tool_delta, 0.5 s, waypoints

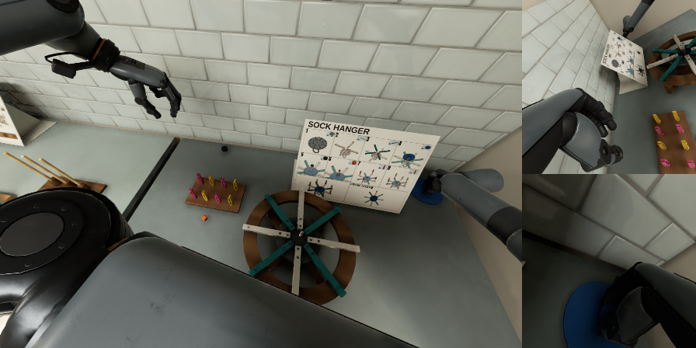R 686 624 377, 0 100 1, 60 0 80, 22, tips 17 27 123, 25 64 124, 6 67 124, -13 40 65. L -262 292 418, 0 100 0, -95 0 -30, 24, tips 17 -26 124, 25 -67 125, 6 -66 125, -13 -40 67. Base. Camera 1446, 0 81 58, 100 0 0

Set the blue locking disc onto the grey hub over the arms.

R500500460500500498485t502519495i499492498m500490497r500500495 L499499501500500501499t500501500i500500500m500500500r500500500 B500500500
